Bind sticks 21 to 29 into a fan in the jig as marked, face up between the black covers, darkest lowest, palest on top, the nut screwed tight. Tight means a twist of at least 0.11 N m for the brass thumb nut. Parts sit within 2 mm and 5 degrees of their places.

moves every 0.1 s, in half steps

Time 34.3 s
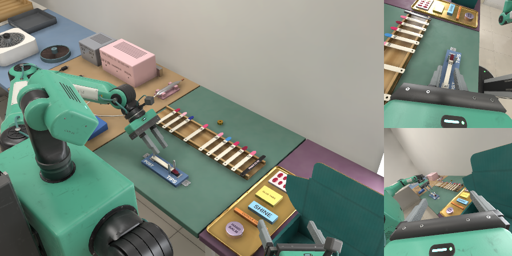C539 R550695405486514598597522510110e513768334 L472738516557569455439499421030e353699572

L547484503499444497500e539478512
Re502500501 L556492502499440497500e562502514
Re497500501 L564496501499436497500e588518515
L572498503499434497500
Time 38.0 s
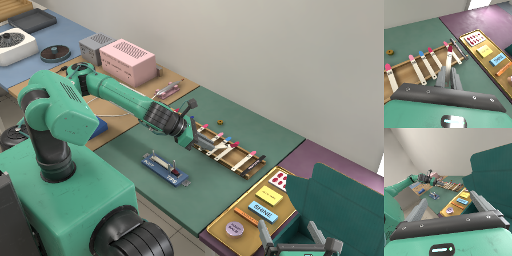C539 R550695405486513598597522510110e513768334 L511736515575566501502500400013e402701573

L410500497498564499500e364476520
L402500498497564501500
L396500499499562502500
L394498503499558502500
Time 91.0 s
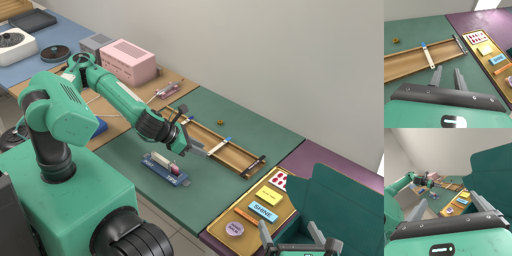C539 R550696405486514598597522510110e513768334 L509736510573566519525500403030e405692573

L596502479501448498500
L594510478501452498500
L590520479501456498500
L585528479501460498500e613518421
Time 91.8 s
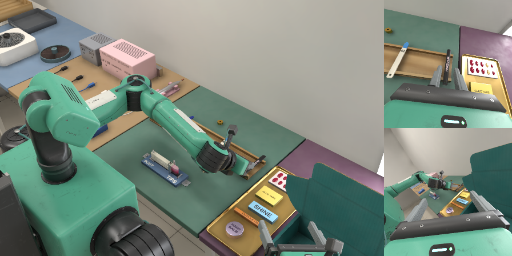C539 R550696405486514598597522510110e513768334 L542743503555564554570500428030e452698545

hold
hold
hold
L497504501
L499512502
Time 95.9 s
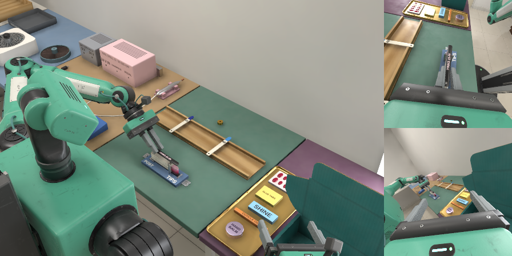C539 R550696405486514598597522510110e513767334 L469740516552564443428498431013e351693572

hold
hold
L500500500500498500500
L500504500
L498508499
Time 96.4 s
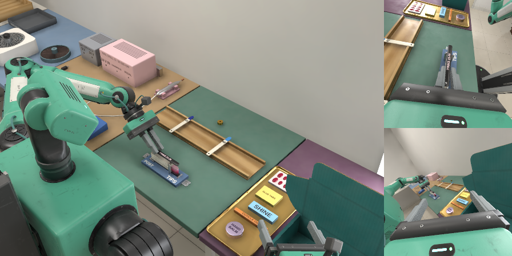C539 R550695405486514598597522510110e513767334 L469741516553564444428498430013e351694572

L498512499
L498508499
hold
hold
L498502499
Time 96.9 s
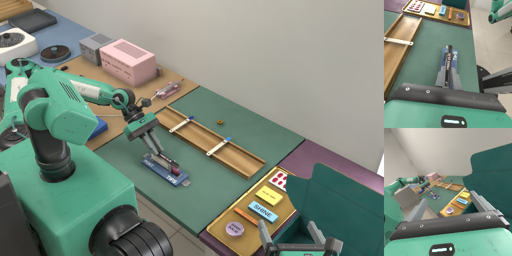C539 R550695405486514598597522510110e513767334 L469742516553564444428498430013e351694572

L498506499
L498508499
L498508499
hold
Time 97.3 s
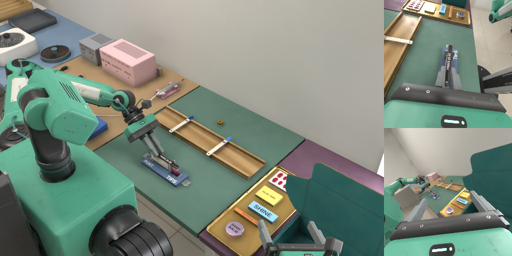C539 R550695405486514598597522510110e513767334 L469744516553564444428498430013e351695572

L498500499500500500517
hold
hold
hold
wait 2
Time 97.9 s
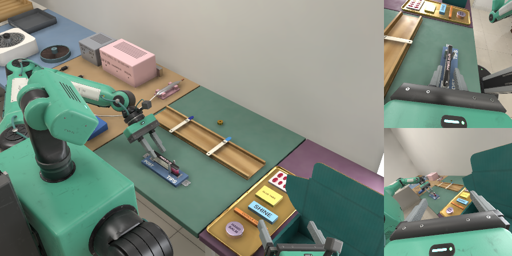C539 R550695405486514598597522510110e513767334 L469744516553564444428498430030e351695572

L500490500
L503480504502498501500
L515470514506498505500
L530466530511500510500e542466509
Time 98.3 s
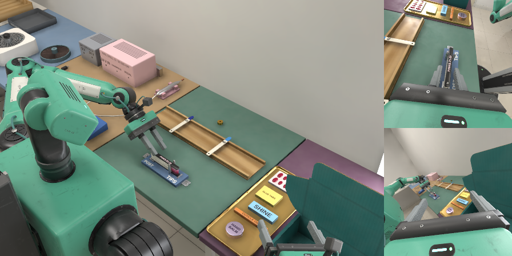C539 R550695405486514598597522510110e513767334 L471740518552566446429498430030e353693572

L552474549516498517500e569456513
L568486566523496522504e596454512
L579498575526496525500e608454509
L582506579527496526503e616456502
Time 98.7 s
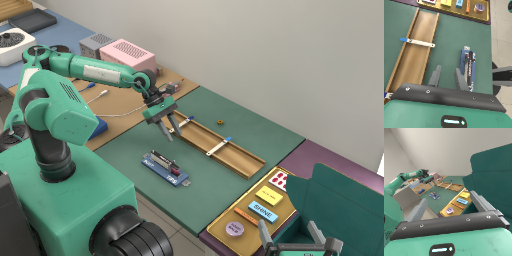C539 R550695405487514598597522510110e513767334 L485738532542580458430498428034e371683575

L581508581527496526500e618458494
L581508581527496526500
L579508582529496527500
L579510582528496529504
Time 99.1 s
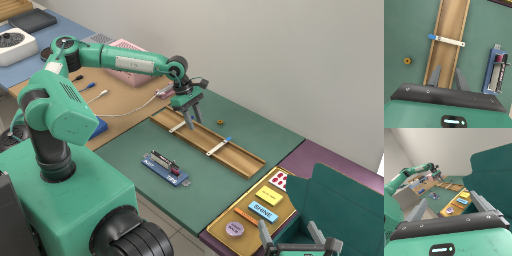C539 R550696405487514598597522510110e513767334 L503740550524594476432499426036e397675572

L578512579527494526500
L571518574524496525500
L560528564521496521500e613506454
L551536555518496518500
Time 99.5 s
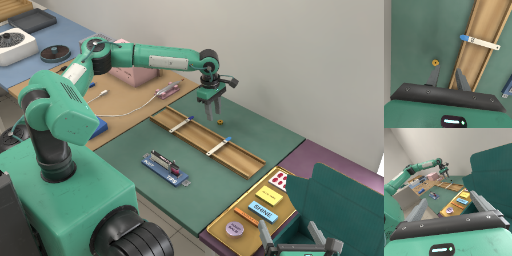C539 R550696405487514598597522510110e513767334 L519743566506600494435499424040e423674563

L535530539514498513500
L519522525509500509500
L507512512
hold
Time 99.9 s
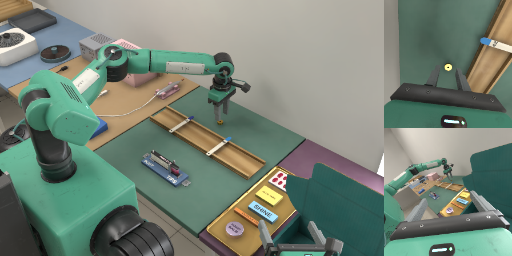C539 R550696405486514598597522510110e513767334 L525748572498600500436499423040e434677558

hold
hold
L497500501500488500500
L496502500500472500500
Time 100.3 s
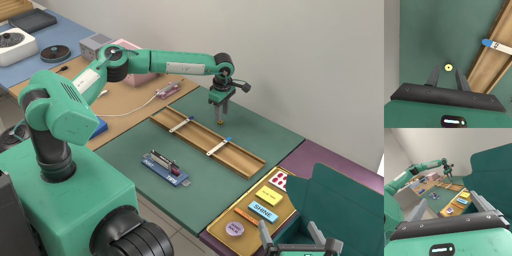C539 R550696405486513598597522510110e513767334 L525748572498600501441500419040e434677558

L496504500501450498500
L495504502501430498500
L494506499501418498500
L494508499501414498500
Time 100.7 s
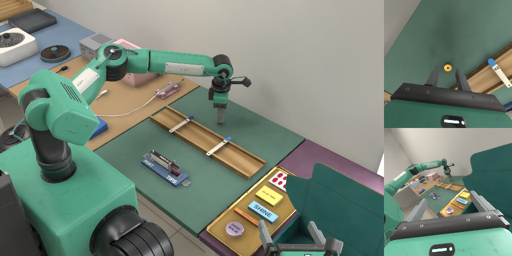C539 R550696405486513598597522510110e513767334 L524750572499600501490501400040e433677558

L494512499501414498500e504492495
L496516500500414500500
L496518498500416500500
L498520499498422499500
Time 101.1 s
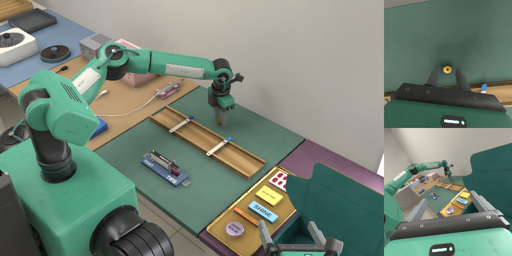C539 R550696405486513598597522510110e513768334 L523754572499600502551502414040e434675557

L497514501498442499500
L497510501500462500477
L498504499500482500500
L496502498500494500500
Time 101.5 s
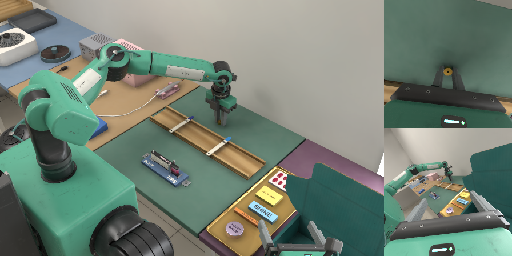C539 R550696405486513598597522510110e513767334 L523756572499600501571502430021e434676557

hold
hold
L497500501500502500495
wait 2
L496494498500500500500
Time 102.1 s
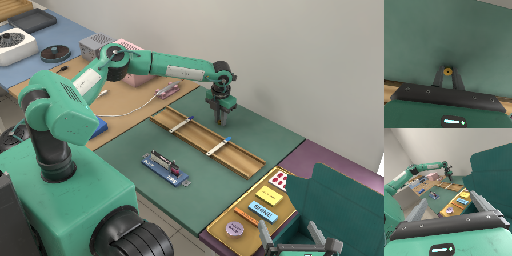C539 R550696405486513598597522510110e513768334 L523756572499600501571502429021e434676557

L494484495500498500500
L482464487500492500500
L466446473500484500500
L450436461500474500500
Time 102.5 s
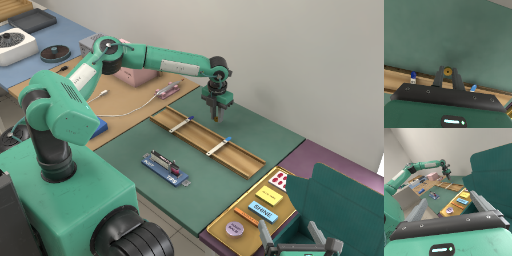C539 R550696405486513598597522510110e513768334 L519748568499600502577502436021e430670558

L438438448498468499500e443432508
L428450442498462499500
L422464436499458502500
L416478434499456502500
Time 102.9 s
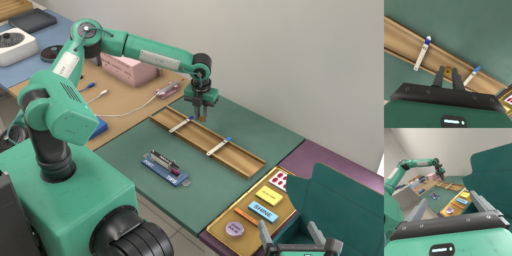C539 R550696405486513598597522510110e513767334 L503738555499600501592501461021e416656560

L415484433497456501500
L415486431498456499500
L415488431500454500500e448452489
L414488430499454502500e449456487
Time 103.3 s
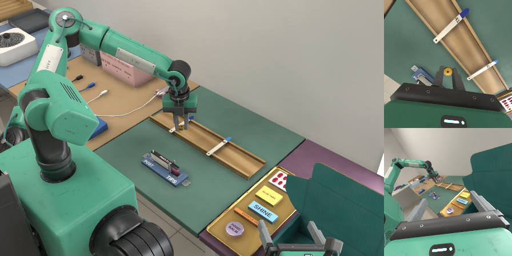C539 R550696405486513598597522510110e513768334 L485736540500600501600500494021e403646559

L415488431499456502500e446480501
L422490436499458502500e448490506
L427494443497462501500e458482495
L441498452498470499500e469478490
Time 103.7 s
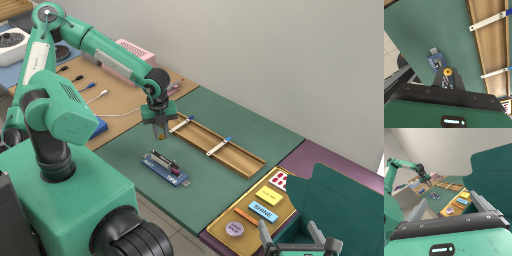C539 R550696405486514598597522510110e513768334 L469734527499600500597500524021e392641558

L455502463500476500500
L469502476499484502500
L482502487499490502500
L489502495500496500500
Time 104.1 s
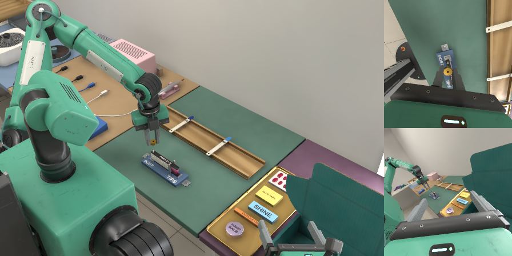C539 R550696405486513598597522510110e513767334 L464735522499600500594501535021e389638557

L495500497
hold
hold
L498506504500482500500
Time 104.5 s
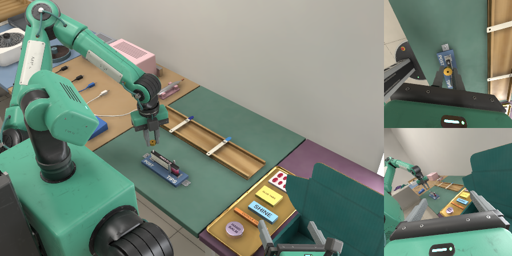C539 R550696405486513598597522510110e513767334 L464735522499600500593501536021e388638557

L497514505500464500500
L497522505500448500500
L497528505500442500500
L498524504499458497500
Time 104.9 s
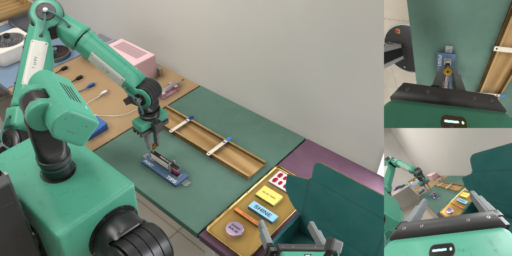C539 R550696405486513598597522510110e513767334 L464740523499600500573501568021e391636556

L497516501499480497500
L496510500500494500500
L496508500
L497508501
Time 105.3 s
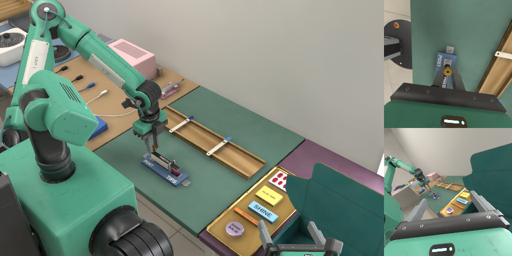C539 R550696405486513598597522510110e513767334 L463742523499600500570500572021e392636555

hold
hold
hold
L496504500
L496500500500504500500
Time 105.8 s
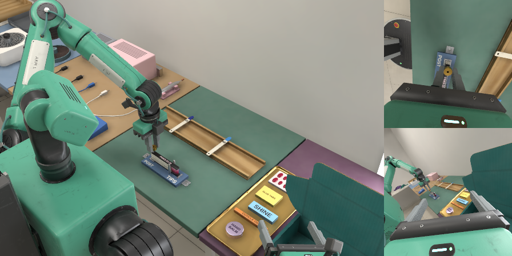C539 R550696405486513598597522510110e513767334 L464742523499600500570500572021e392637556

L496490500500514500500
L497480501500528500500
L498470499500544500500
L496468498500552500500
